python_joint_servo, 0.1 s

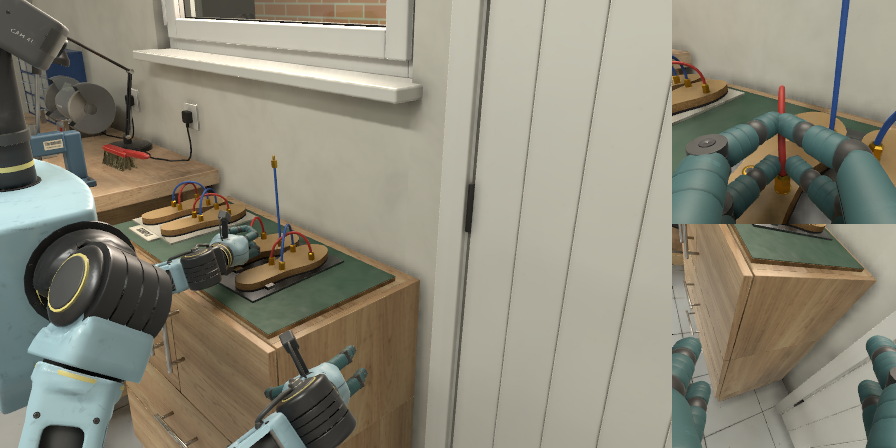R joints -40 18 34 141 -93 72 -172, 340 -233 70, 56 68 -48, 83 -41 38, 112, tips 19 -66 131, 19 66 131, -19 66 131, -19 -66 131. L joints 7 22 -32 111 -56 -72 164, 559 271 83, 84 54 -10, 54 -84 0, 0, tips 18 1 130, 19 -8 132, -19 -9 132, -19 8 132. Torso joints 626. Base. Camera -99 -772 599, 62 69 -37, 74 -67 -1
right.servo_j([-0.705, 0.308, 0.602, 2.462, -1.631, 1.255, -3.008])
right.gripper.move(0.112)
right.move_thumb(0.019, -0.066, 0.131)
right.move_index(0.019, 0.066, 0.131)
right.move_middle(-0.019, 0.066, 0.131)
right.move_ring(-0.019, -0.066, 0.131)
left.servo_j([0.123, 0.392, -0.556, 1.934, -0.975, -1.262, 2.857])
left.gripper.move(0.000)
left.move_thumb(0.018, 0.001, 0.130)
left.move_index(0.019, -0.008, 0.132)
left.move_middle(-0.019, -0.009, 0.132)
left.move_ring(-0.019, 0.008, 0.132)
torso.move(0.626)
base.move(0.000, 0.000, 0.000)

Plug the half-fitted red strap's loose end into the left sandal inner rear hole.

right.servo_j([-0.707, 0.306, 0.604, 2.462, -1.628, 1.256, -3.012])
left.servo_j([0.121, 0.390, -0.557, 1.946, -0.974, -1.268, 2.851])
left.gripper.move(0.010)
left.move_thumb(0.018, 0.015, 0.131)
left.move_index(0.019, -0.015, 0.131)
left.move_middle(-0.019, -0.016, 0.130)
left.move_ring(-0.019, 0.015, 0.131)
